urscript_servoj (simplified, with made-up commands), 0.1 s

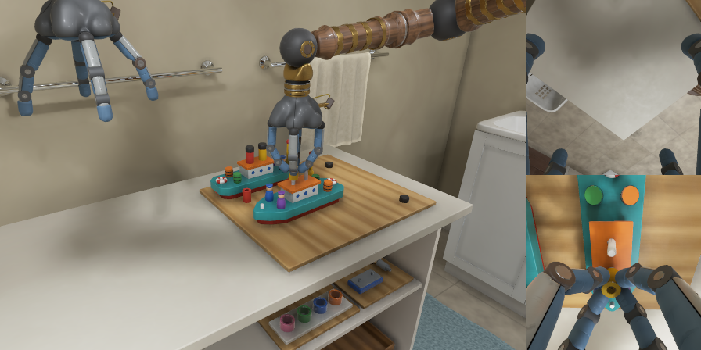R joints 29 77 -102 110 74 -84 -55, 567 -9 141, -1 0 -100, -75 66 0, 18, tips 0 -20 179, 17 0 178, 0 17 179, -21 0 179. L joints 68 101 -94 107 -80 83 -52, 639 414 348, 0 0 -100, 0 -100 0, 195, tips 0 110 179, 110 0 179, 0 -110 179, -110 0 179. Torso joints 412. Camera -105 504 501, 77 -48 -42, -53 -85 0
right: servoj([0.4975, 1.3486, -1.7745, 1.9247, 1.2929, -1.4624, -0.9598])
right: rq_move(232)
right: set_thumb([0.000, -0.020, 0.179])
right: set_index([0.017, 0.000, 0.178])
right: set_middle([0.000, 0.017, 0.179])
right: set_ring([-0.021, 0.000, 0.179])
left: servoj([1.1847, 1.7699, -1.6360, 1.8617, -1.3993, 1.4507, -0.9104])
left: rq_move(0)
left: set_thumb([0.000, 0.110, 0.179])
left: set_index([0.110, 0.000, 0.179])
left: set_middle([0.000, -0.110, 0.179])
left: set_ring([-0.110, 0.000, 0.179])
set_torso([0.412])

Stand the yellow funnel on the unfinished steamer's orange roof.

right: servoj([0.4972, 1.3398, -1.7986, 1.9154, 1.2750, -1.4406, -0.9610])
right: rq_move(252)
right: set_thumb([0.000, -0.014, 0.176])
right: set_index([0.010, -0.001, 0.175])
right: set_middle([-0.001, 0.009, 0.175])
right: set_ring([-0.013, 0.001, 0.175])
